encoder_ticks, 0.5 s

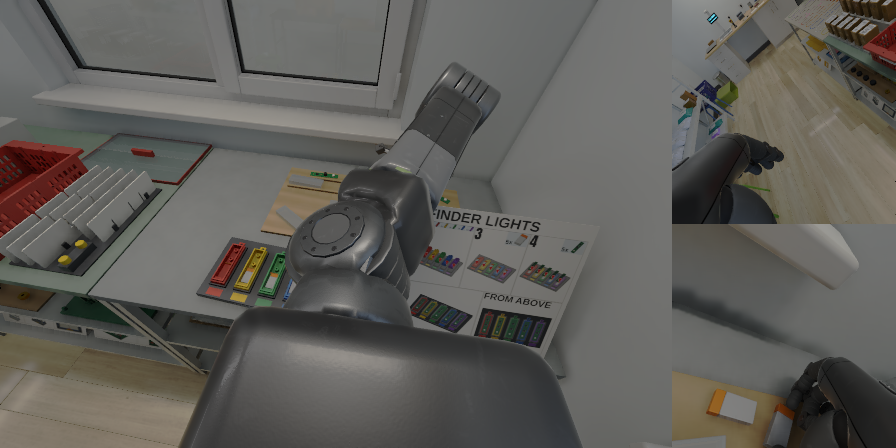R joints 70 116 -140 64 -100 17 -90, -132 -835 11, 0 0 -100, -40 -92 0, 22, tips 16 20 107, 17 70 108, 6 43 74, -10 40 66, -21 39 60. L joints 113 25 -57 78 69 -111 45, 516 139 525, 0 0 -100, -100 0 0, 96, tips 15 12 123, 21 -106 124, 4 -106 125, -13 -107 122, -28 -104 102. Torso joints 291. Base. Head -81 47. Camera 21 -82 601, 7 -67 -74, -99 -15 4
2840,3370,459,2782,911,2242,1027,22,16,20,107,17,70,108,6,43,74,-10,40,66,-21,39,60,3332,2329,1402,2937,2829,781,2559,96,15,12,123,21,-106,124,4,-106,125,-13,-107,122,-28,-104,102,291,0,0,2048,1123,2582

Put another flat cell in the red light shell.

2841,3370,457,2781,912,2242,1027,6,17,26,106,18,65,107,6,43,69,-9,40,61,-20,40,54,3332,2328,1402,2937,2829,781,2559,96,15,12,123,21,-106,124,4,-106,125,-13,-107,122,-28,-104,102,291,0,0,2048,1123,2582
